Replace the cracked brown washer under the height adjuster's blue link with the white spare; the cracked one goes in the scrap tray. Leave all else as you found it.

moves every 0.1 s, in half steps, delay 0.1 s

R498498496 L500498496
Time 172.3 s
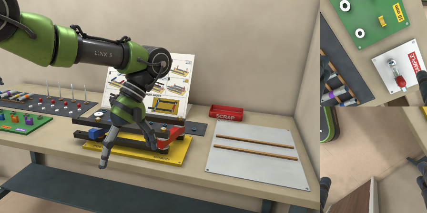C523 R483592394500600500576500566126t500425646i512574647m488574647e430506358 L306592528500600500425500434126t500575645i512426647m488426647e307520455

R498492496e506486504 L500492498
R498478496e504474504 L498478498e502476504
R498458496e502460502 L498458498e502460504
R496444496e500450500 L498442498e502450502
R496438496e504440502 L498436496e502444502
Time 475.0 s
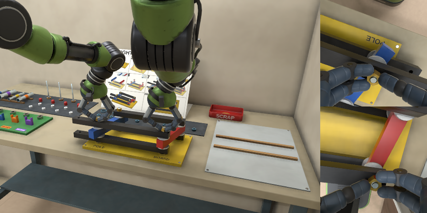C523 R505602444508600499599492490008t500487628i512512630m488512630e503518363 L448602462507600499401507513007t500515628i512492631m488489630e415515394

R500498498502612500500 L498498498502610500500t500492496i500508495
R500498498502612500500 L498498498502612500500m500509495
R500498498504612500500 L498498498502612500500m500508495
R500498498504612500500 L498498498502612500500
R500498498504608498500 L498498498502608500500
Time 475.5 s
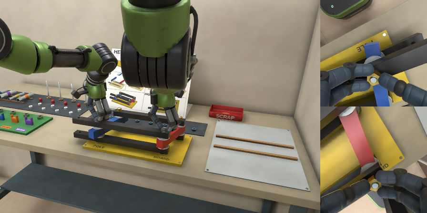C523 R505602444504600493562492422008t500487628i512511630m488512630e500522352 L448602462505600494440508579007t500515629i512492631m488489630e409520384

R500496498504588498500 L498498498502588500500
R500496498504564498500t500506497i500495497m500494497 L498496500502562500500t500494497i500506497m500506497
Rt500502499i500498499m500498499 Lt500498499i500502499m500502499
R500494498502510498500t500499500i500501500m500501500 L500494498502510500500t500501500i500499500m500499500
Rt500498500i500502500m500502500 Lt500502500i500498500m500498500
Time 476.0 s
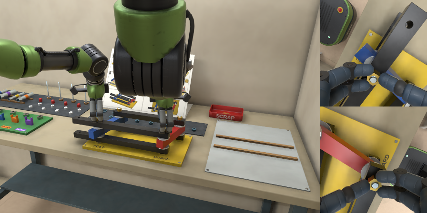C523 R505602444501600493516493402009t500486629i512512630m488512630e498524347 L448602462501600493485507599008t500515629i512491631m488489631e404523378

Rt500497500i500504500m500504500 Lt500503500i500497500m500497500
Rt500496500i500505500m500505500 L498498498500498500500t500504499i500496499m500496499
Rt500492500i500508500m500508500 Lt500508500i500487499m500491500
Rt500492500 Lt500505501i500486499
Rt500496500 L500498498t500502501i500492500
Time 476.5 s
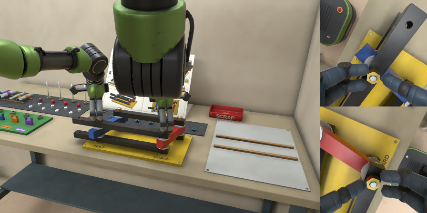C523 R505601444502600493517493402023t500479629i512519630m488519630e498524347 L448602462501600493484507599023t500522629i512483631m488482631e404523378

Li500498500m500498500
R498498500500492500500 L500498498500492500500
R498496500500480500500 L498498498500480500500
R498496500500454500500 L498498500500454500500
R500498498500422500500 L498498500500422500500
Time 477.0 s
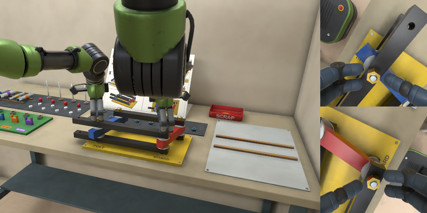C523 R505601444502600493524493403028t500477629i512521630m488521630e498524347 L448602462502600493478507597027t500523629i512478631m488478631e404523378

R500498498500396500500 L500498500500396500500
R498498500500382500500 L500496500500382500500
R498498502500376502500 L498496500502378502500
R498496502500374502500 L498496498500376502500
R498496500500374502500 L498498498500376502500
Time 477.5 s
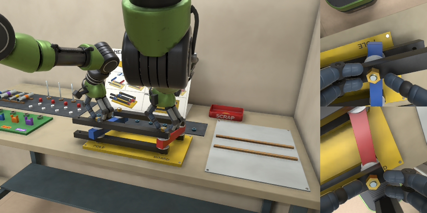C523 R505602444507600496583492445028t500477629i512521630m488521630e500522353 L448601462507600496418508556027t500523629i512478630m488478631e410520385

R498498498500374502500 L498498498500374502500
R498498498500376502500 L496498498500374502500
R498498498498376502500 L496496498500374500500
R498498496498376500500 L498496498500376500500
R498496496498374500500 L498498498498376500500
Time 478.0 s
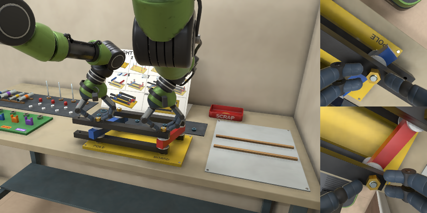C523 R506602444507600502597492522028t500477629i512521630m488521630e503517366 L448602462507600502402508480027t500523629i512478630m488478631e416513397

R498496496498374500500 L498498496498374500500
R498496496498374500500 L498498496498374500500
R498498496498376500500 L498496496498374500500
R498498498498376500500 L498498496498376500500
R498498498498374500500 L498498498498376500500
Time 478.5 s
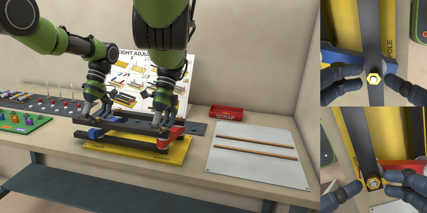C523 R506602444503600508536492593028t500477629i512521630m488521630e501511376 L448602462503600507463508408027t500523629i512478630m488478631e416510404

R498496498498374500500 L498498498500374500500
R500498496498374498500 L498498496500374498500
R500498496500374498500 L500498496500374498500
R500498496500374498500 L500498496500374498500
R500498496500376498500 L500498496500374498500
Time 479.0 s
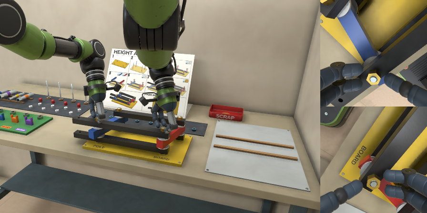C523 R505602445496600507450492586028t500477629i512521630m488521630e497511376 L448602462496600507549508413027t500523629i512478630m488478631e409514400

R500498496498376498500 L500498496500374498500
R500498496500374498500 L500498498500376498500
R500498498500374498500 L500498498500376498500
R500500498500374498500 L498500498500376498500
R498500498500374498500 L498500496502374498500
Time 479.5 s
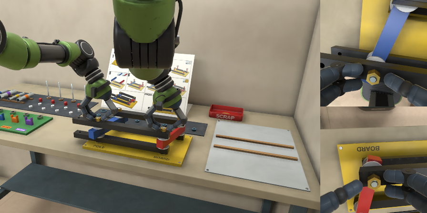C523 R505602445492600501401492515028t500477629i512521630m488521630e494518365 L448602462492600501598508483027t500523629i512478630m488478631e403520389

R498500498502374498500 L498500498502374498500
R500500498502390498500 L500500498502390498500
R500498498502416498500 L502498498502416498500t500501500
R502498498502446498500t500505500i500495500m500495500 L502498498502446498500t500495500i500505500m500505500
R500500498502470500500
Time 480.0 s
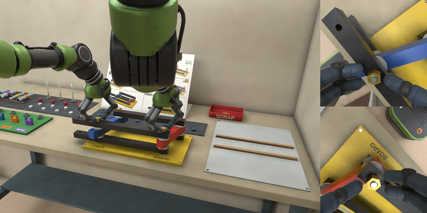C523 R505602444494600496416493446028t500477629i512521630m488521630e495522354 L447602462494600496585508553027t500523629i512478630m488478631e400523379

Ri500495500 L500500498502488500500t500495500i500505500m500505500
Rt500505500i500495500m500495500 Lt500495500i500505500m500505500
Ri500495500m500495500 Lt500495500i500505500m500505500
Rt500505500i500495500m500495500 Lt500495500i500505500m500505500
Rt500502500i500495500m500495500 Lt500501500i500505500m500505500
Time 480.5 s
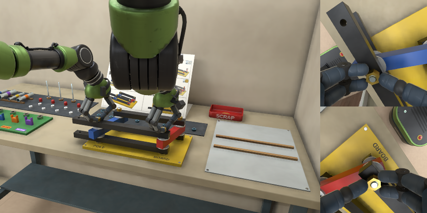C523 R505602444495600496424493435013t500484629i512514630m488514630e495523351 L448602462495600496577507563012t500515630i512486631m488486631e400524378

Rt500499500i500501500m500495500 Lt500501500i500505500m500500499
Rt500502499i500499499m500499499 Li500505500
Rt500507497i500496498m500498498 Li500505500
R500498498t500509495i500494497m500497497 Li500506499
Rt500507496 Lt500498499i500502499m500501500
Rt500507496m500495497 Lt500494497i500504497m500504499
Rm500495498 Lt500490494i500507495m500507497
R500498498500506500500 L500498498500506500500t500490494i500508495
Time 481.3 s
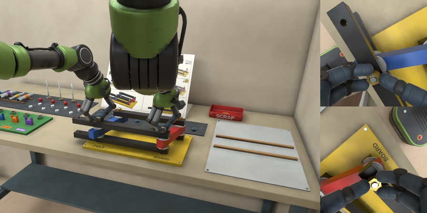C523 R505602444495600496424493435008t500487629i512512630m488511630e495523351 L448602462495600496577507563009t500515630i512491631m488487630e400524378

R500498498500518500500 L500498498500518500500t500491495
R500498498500542500500 L500498498500540500500t500493497i500507496m500505498
R500498498500570500500 L500498498500568500500
R500498498500592500500 L500498498500592500500
R500498498500604498500 L500498498500606500500
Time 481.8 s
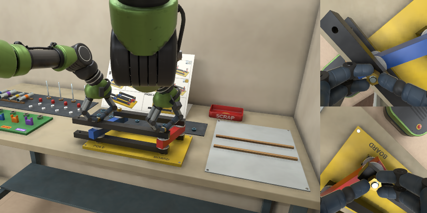C523 R505602444493600497410493457008t500487629i512512630m488511630e495522354 L448602462493600497591508541007t500514629i512491631m488488630e400523379

R500498498500610498500i500494497m500495497 L500498498500610498500
R498498498500612498500t500507496m500494497 L500498498498612498500t500492496m500506497
R500498498500612500500t500508496i500493497 L500498498498612498500t500491495i500508495
R500496498500612500500t500509495i500492496m500493496 L500498498498612500500i500509495m500507496
R500496498498612500500 L500498498498612500500
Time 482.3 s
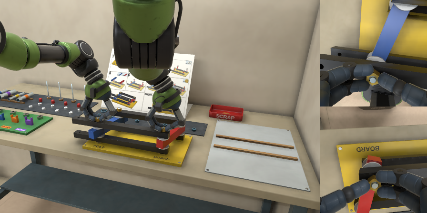C523 R505602444493600503406492533008t500487629i512512630m488511630e494518365 L448602462493600503593508465007t500514629i512491631m488488630e403520389

R500496498498612500500 L500498498498612500500
R500496498498612500500 L500498498498612500500
R500498498498612500500 L500498498498612500500
R500496498500612500500 L500498496498612500500
R500496496500612500500 L500498496498610500500t500494497i500506496m500505497
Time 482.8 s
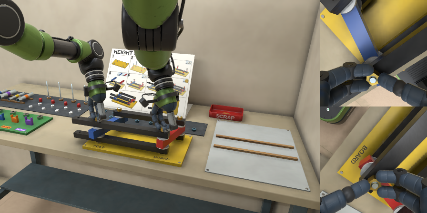C523 R505602445497600507458493590008t500487629i512512630m488511630e496512376 L448602462497600507540508409007t500514629i512491631m488488630e409514400

R500496496500612502500 L500498496498610500500t500493497i500507496m500506497
R500498496500612502500 L500498496498612500500t500492496i500508495m500507496
R500498498498612502500 L498498498500612500500t500493497i500507496m500506497
R500496498498612502500 L498498498500612502500t500494497
R500496498500612502500 L498498498500612502500
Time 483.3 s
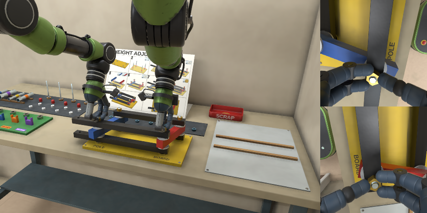C523 R505602445503600507535492593008t500487629i512512630m488511630e500510378 L448602462503600507463508407007t500514629i512491631m488488630e415509405

R500498498500610500500 L498498498500612502500t500493496m500507496
R500498496500610500500 L498498498500612502500t500494497m500506497
R500496496500612502500 L498498498500612502500
R500496496502612502500 L498498498500612502500
R500498498502612502500 L500498498500612502500
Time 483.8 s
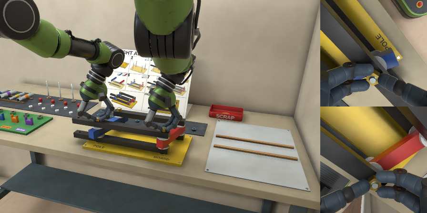C523 R505602444507600503591492541008t500487629i512512630m488511630e503514371 L448602462507600503408507461007t500514629i512491631m488488630e417511401

R498498498502612500500 L500498498500612500500
R500498498502612500500 L498498498500612500500
R500498498502612500500 L498498498502612500500m500506496
R500498498502612500500 L498498498502610502500
R500496498502612500500 L498498498502610502500t500494498
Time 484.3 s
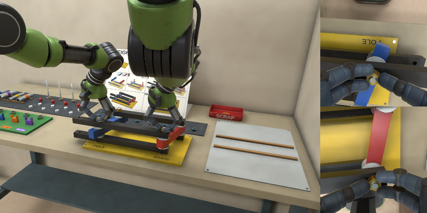C523 R505602444507600497593492463008t500487629i512511630m488511630e502520359 L448602462507600497408508539007t500514629i512491631m488488630e413517391

R500496498502612500500 L500498498502612500500
R500496498502612500500 L500498498502612500500
R500496498504612498500 L500498498502612500500
R500496500504598498500 L500498498502598500500t500493497m500507496
R500496500504576498500 L500498498502576500500t500492496i500508495m500507495
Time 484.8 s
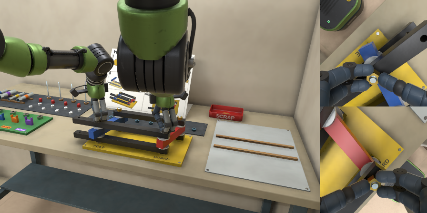C523 R505602444503600492539492408008t500487629i512511630m488511630e499523350 L448602462502600493463507593007t500514629i512491631m488488630e407522381

R500496500504548498500t500504498i500496498m500496498 L500496498502548498500t500496498i500504497m500504497
R500494498502520498500t500500499i500499500m500499500 L500496498502520498500t500501500i500501500m500501500
R500494498502504498500t500498500i500501500m500501500 L500494498500504498500t500502500i500498500m500498500
Rt500498500i500503500m500503500 L500494498500498500500t500503500i500497500m500497500
Rt500497500i500504500m500504500 Lt500503500i500496500m500496500
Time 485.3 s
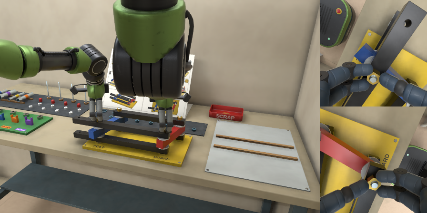C523 R505602444501600493514493401011t500485629i512512631m488512631e498524347 L448602462501600493488507599011t500516629i512490632m488487630e403523378

R500498498500498500500t500492500i500509500m500510500 Lt500507500i500488499m500492500
Lt500506500i500487499
Rt500496500 L498500498t500504500i500490499
Rt500499500 Lt500501500i500497500
Lm500499500
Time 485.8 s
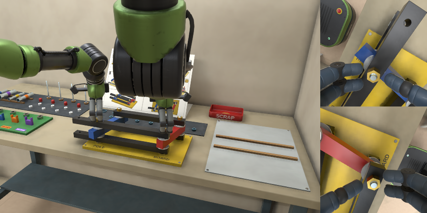C523 R505602444501600493515493401027t500477629i512521631m488521631e498524347 L448602462501600493488507599028t500523629i512477631m488479630e404523378

hold
Li500501500
L498500498
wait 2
R500498498500488500500 L498498498500486500500
R498498498500470500500 L498496500500468500500
R498498498500438500500 L498496500500436500500
R498498500500408500500 L498496500500408500500
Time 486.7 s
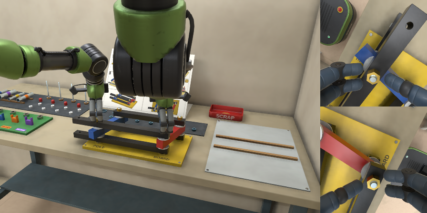C523 R505602444502600493521493402028t500477629i512521631m488522631e498524347 L448602462501600493481507598028t500523629i512478631m488479630e404523378

R500496500500386500500 L498498498500388500500
R498498502500378500500 L498498500502378500500
R498496502502374502500 L498498500502376502500
R496498500500374502500 L498498500500374502500
R498496498500374502500 L498496498500374502500
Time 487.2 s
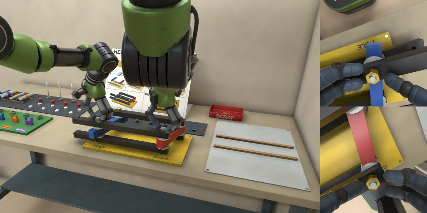C523 R505602444507600496581492442028t500477629i512522631m488522631e500522354 L448602462507600496419508559028t500523629i512478631m488479630e410520386

R498498498500374502500 L498498498500374502500
R498498498500374502500 L498498496500374502500
R498498498498374500500 L498498498498374500500
R498496498498376500500 L498496496498374500500
R498496498498376500500 L496496498498374500500
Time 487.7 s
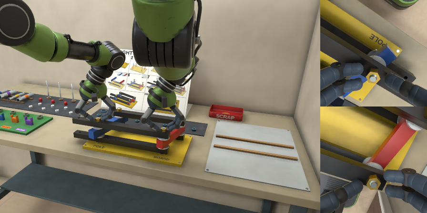C523 R505602444507600503596492528028t500477629i512522631m488522631e503516367 L448602462507600503404508474028t500523629i512478631m488479630e416513397

R498496496498376500500 L496496496498374500500
R498498496498374500500 L498498496498374500500
R498498496498374500500 L498498496498376500500
R498498496498374500500 L498498498500376500500
R500496496498374500500 L498498498500374500500
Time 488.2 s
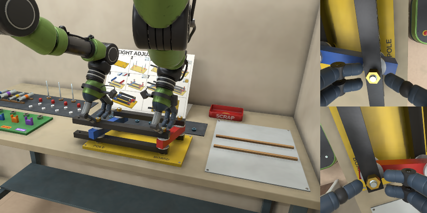C523 R506602444503600508539492592028t500477629i512522631m488522631e501511377 L448602462503600507461508408028t500523629i512478631m488479630e415510404

R498498496498374498500 L498498496500374500500
R498498496498374498500 L500498496498374498500
R498498496498376498500 L500498496498374498500
R500496498500376498500 L500498498500374498500
R502498498500374498500 L500498498500374498500
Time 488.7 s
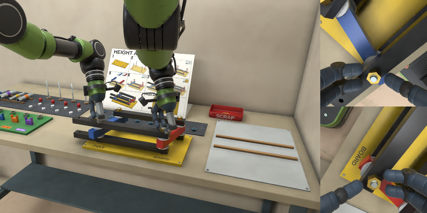C523 R505602444496600507452492588028t500477629i512522631m488522631e496512376 L448602462496600506547508412028t500523629i512478631m488479630e409514400

R502498498500374498500 L502498500502374498500
R502500498498374498500 L506496506502374498500
R502502500498374498500 L507496515504372498500t500498500
R500504502500374498500 L507498521504372498500
R500504502500374498500 L506498528506370500500
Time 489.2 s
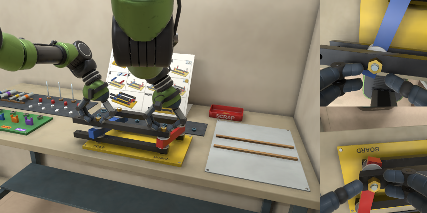C523 R505601444493600501402493518028t500477629i512522631m488522631e494518365 L447602458492600499598507480027t500523629i512478631m488479630e402521387

R500504504500380498500 L504500532506374500500
R500502506500402498500 L501506512500398500500t500502501
R500498500502430500500t500504500i500495500m500496500 L500500502502428500500t500496500i500504500m500504500
R499496492502460500500m500495500 L496498494504458500500i500505500m500505500
R499496490502480500500t500504501i500495500m500495500 Lt500495500i500505500m500505500
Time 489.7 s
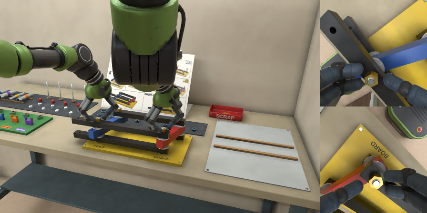C523 R505602445495600495417493444026t500478629i512521631m488521631e495522354 L448603463494600495583508555025t500521629i512479631m488479630e400523379

Rt500505501i500495500m500495500 Lt500495500i500505500m500505500
R500500500502498500500t500505500i500495500m500495500 Lt500501500i500505500m500505500
Rt500505500i500495500m500495500 Lt500501500i500505500m500505500
R500500500t500500499i500495500m500495500 Li500505500m500505500
Ri500495500m500495500 Li500505500m500505500
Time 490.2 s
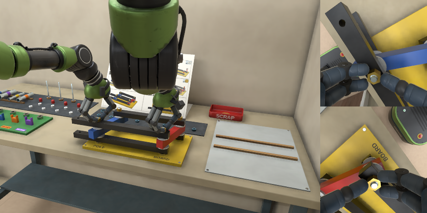C523 R505602444495600496422494437012t500485630i512513631m488514631e495523352 L448602462495600496578507562014t500518629i512486631m488487631e400524378

Rt500503499i500498499m500499499 Li500505500m500499500
Rt500508496i500497497m500498497 Li500505500m500499500
Rt500512494i500495496m500495497 Li500503499
Rt500510495m500495497 Lt500496498i500502498m500504498
Rt500507496i500496497 Lt500493496i500504497m500507497
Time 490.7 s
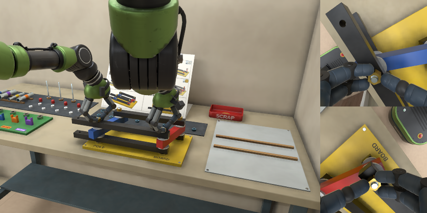C523 R505602444495600496422494437008t500486629i512511630m488512630e495523352 L447602462495600496578507562011t500518629i512492631m488488631e400524377

Rt500506497 Lt500493496i500505497
R500498498500502500500 L500498498500502500500t500494497
R500498498500512500500i500496498 L500498498500512500500
R500498498500526500500 L500498498500526500500i500505497m500506497
R500498498500554500500 L500498498500554500500
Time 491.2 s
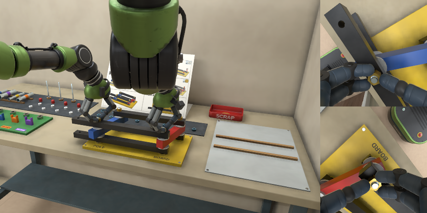C523 R505602444494600496420493440008t500487629i512511630m488512630e495523352 L447602462494600496580507559008t500516628i512492630m488489630e400524378

R500498498500580500500 L500498498500582500500
R500498498500598500500 L502498498500600500500
R500498498500606498500 L502498500500608498500
R500498498500608498500t500507496i500495497 L502498498500612498500t500493497i500506497m500507497
R500498498500608498500t500508496i500494497m500494497 L502498498498612498500t500492496i500507496m500508496
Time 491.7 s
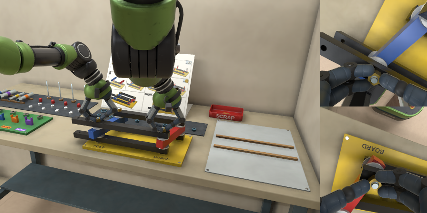C523 R505602444493600500400493495008t500487629i512511630m488512630e494520359 L447602462492600500600508503008t500516628i512492630m488490630e401522383

R500498498498608500500t500509495m500493496 L500498498498612500500
R500498498498610500500 L500498498498612500500t500492496
R500498498498610500500 L500498498498612500500
R500498498500610500500 L500498496498612500500
R500498498500608500500 L500498496498612500500
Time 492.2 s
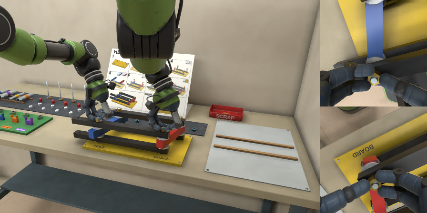C523 R505602444495600505426493566008t500487629i512511630m488512630e495514371 L447602462494600506572508431007t500516628i512492630m488490630e405517395

R500498498500610500500 L500498496498612500500
R500498498498610502500 L500496496498612500500
R500498498500610502500 L498496496498612500500
R500498498500610502500 L498496496498610500500
R500498496500610502500 L498498496498610500500
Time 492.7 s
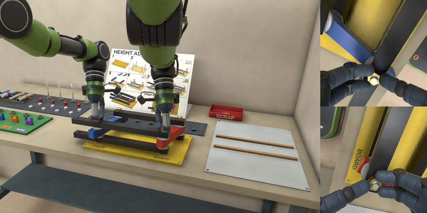C523 R505602445500600508493492599008t500487629i512511630m488512630e498510378 L448602462500600508500508400007t500516628i512492630m488490631e412511403

R500496496500610502500 L498498496500612502500
R500496498500610502500 L498498496500612502500
R500498498500610502500 L498496496500612502500
R500498498502610502500 L498496498500612502500
R500498498502610502500 L498496498500612502500
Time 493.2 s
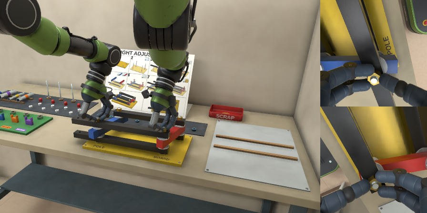C523 R505602444506600505565492576008t500487629i512511630m488512630e502511376 L448602462505600505429508430007t500516628i512492631m488490631e417509404

R500498498502610502500 L498498498500612502500
R502498498502610502500 L496496498500612502500
R500496498502610502500 L496498498500612502500
R500496498502610502500 L498496500500612500500
R502496498502612502500 L498496500502612500500
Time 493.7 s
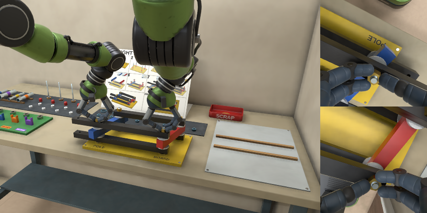C523 R505602444508600500599492509008t500487629i512511630m488512630e503517366 L448602462507600499400507501008t500515628i512492631m488490631e416514396

R502498498504612500500 L498496500502612500500i500508495m500509495
R500498498504612500500 L498496500502612500500
R500496498504610500500 L498496500502612500500
R500496496504610500500 L498496500502612500500
R502496496504610500500 L498496500502612500500
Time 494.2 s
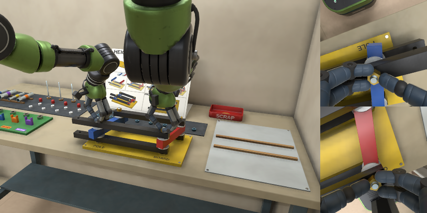C523 R505602444506600494577492437008t500487629i512510630m488512630e501521355 L448602461505600494431508572007t500515628i512491631m488490631e410520385

R500496496504606500500 L498496500502608498500
R500496496504588500500 L498496500502588498500
R500496496504564500500t500507496i500496497m500494496 L498496500504564498500t500495498i500507496m500507496
R500496496504534498500t500502499i500499499m500498499 L498494500502534498500t500498500i500503499m500502499
R498496494502512498500t500499500i500501500m500500499 L498494500502512498500t500501500i500501500m500499500
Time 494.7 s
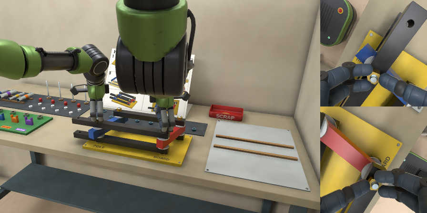C523 R505602445501600493526493404008t500486629i512509630m488513631e498524348 L448602462500600493487507599008t500516628i512490631m488490631e404523378

R498496494502500498500t500498500i500503500m500502500 L498494500500500498500t500502500i500499500m500497500
Rt500497500i500505501m500504500 Lt500503499i500498499m500496499
Rt500497499i500506500m500505500 Lt500504499i500496498m500495499
Rt500492499i500512500m500507500 Lt500507500i500489498m500489499
R500498500t500492500i500509500m500506500 Lt500504501i500490500m500491500
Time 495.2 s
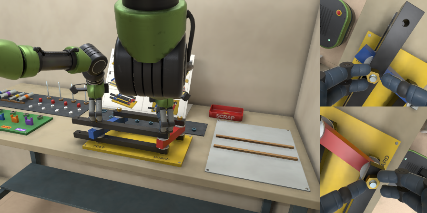C523 R505602444502600493524493403017t500482629i512514630m488517630e498524347 L447602462500600493489507599017t500520628i512487631m488485631e403523378

Rt500496500 Li500493500m500494500
hold
hold
R502498500 L502498498
R502498500500500500500 L502498498
L502498498
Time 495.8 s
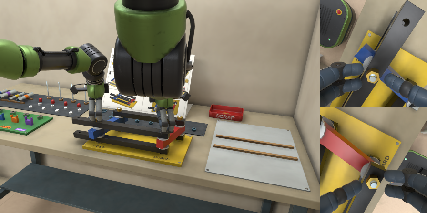C523 R505602444502600494524493403029t500476629i512522630m488522630e498524347 L448602462500600493489507599028t500523629i512478631m488478631e403523378

hold
hold
R498474498 L500474498
R500448494t500496500i500505500m500505500 L498448496500498500500t500505500i500496500m500496500
R503418482502494500500t500487505i500513505m500514505 L487418487502490500500t500513504i500487504m500488504
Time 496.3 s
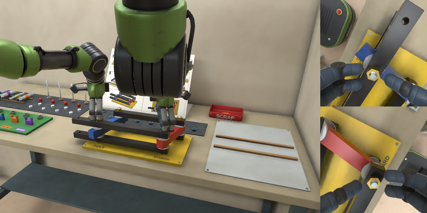C523 R506600444502600494524493403029t500476629i512522630m488522630e498524347 L448600462501600493489507599028t500523629i512478631m488478631e403523378

R509400463502486500500t500480516i500521516m500521516 L474402474504482500500t500520515i500479515m500480515
R514396437504474502500i500517514m500518514 L453398457506466500500t500520515i500483514
R518400415506466502500i500510508 L436400441506454502500
R523408405506462502500t500493503i500506503m500506503 L428408435506446502500t500506504i500494504m500493504
R520418409506464502500 L430416437506448504500i500496502m500495502
